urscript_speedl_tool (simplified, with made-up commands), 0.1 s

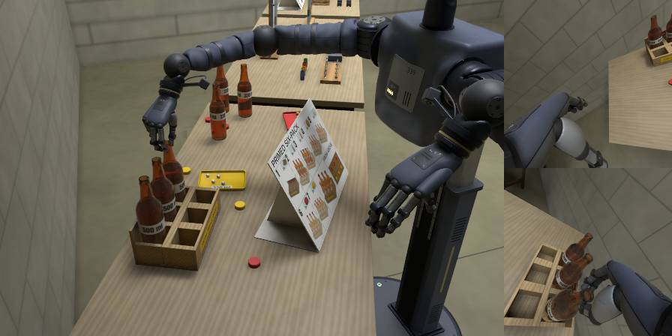R -253 658 1143, 0 100 0, -47 0 -88, 17, tips 16 28 124, 24 61 125, 6 60 125, -10 43 56, -22 42 51. L 247 503 627, 0 100 0, 94 0 34, 96, tips 15 12 123, 21 -106 124, 4 -106 125, -13 -107 122, -28 -104 102. Base. Camera 903, -1 54 84, 100 2 0

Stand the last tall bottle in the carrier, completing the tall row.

right: speedl(in_tool([-0.002, 0.000, 0.021, 0.00, 0.00, 0.00]), a=5)
right: rq_move(248)
right: set_thumb([-0.017, -0.094, 0.050])
right: set_index([0.010, 0.051, 0.030])
right: set_middle([0.005, 0.056, 0.034])
right: set_ring([0.000, 0.000, 0.000])
right: set_little([0.000, 0.000, 0.000])
left: speedl(in_tool([0.000, 0.000, 0.000, 0.00, 0.00, 0.00]), a=5)
left: rq_move(0)
left: set_thumb([0.000, 0.000, 0.000])
left: set_index([0.000, 0.000, 0.000])
left: set_middle([0.000, 0.000, 0.000])
left: set_ring([0.000, 0.000, 0.000])
left: set_little([0.000, 0.000, 0.000])
set_base([0.000, 0.000, 0.00])
